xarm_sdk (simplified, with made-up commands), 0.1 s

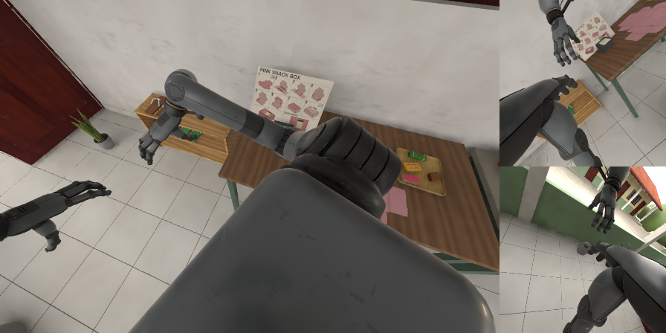R 525 -153 1107, 1 6 -100, 20 98 6, 96, tips 17 -37 107, 32 130 106, 6 131 107, -21 131 104. L 527 149 1107, 0 -7 -100, -22 97 -7, 96, tips 17 37 106, 32 -130 106, 6 -131 107, -21 -131 104. Base. Head -50 59. Camera 103 -52 1584, 32 -39 -86, -77 -64 1
right.set_servo_cartesian([525.3, -152.6, 1106.8, 176.5, -0.4, 168.6])
right.set_gripper_position(850)
right.move_thumb(16.6, -36.5, 106.7)
right.move_index(31.8, 129.6, 106.1)
right.move_middle(5.6, 130.9, 107.2)
right.move_ring(-20.5, 130.8, 103.8)
left.set_servo_cartesian([526.8, 149.3, 1107.4, -176.0, -0.7, -167.4])
left.set_gripper_position(850)
left.move_thumb(16.7, 37.1, 106.0)
left.move_index(31.8, -129.9, 106.5)
left.move_middle(5.6, -131.4, 107.5)
left.move_ring(-20.5, -130.8, 104.2)
base.move(0.0, 0.0, 0.0)
head.move(-50.3, 59.2)

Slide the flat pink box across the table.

right.set_servo_cartesian([518.3, -151.8, 1110.4, 176.4, 0.1, 168.6])
right.move_thumb(16.7, -37.2, 106.7)
right.move_index(31.6, 129.4, 106.2)
right.move_middle(5.6, 131.1, 107.9)
right.move_ring(-20.4, 130.9, 104.3)
left.set_servo_cartesian([520.0, 149.7, 1111.0, -175.9, -0.3, -167.4])
left.move_thumb(16.8, 37.1, 106.2)
left.move_index(32.0, -129.9, 106.4)
left.move_middle(5.6, -130.9, 108.1)
left.move_ring(-20.8, -130.3, 104.5)
base.move(-43.6, 0.0, -0.1)
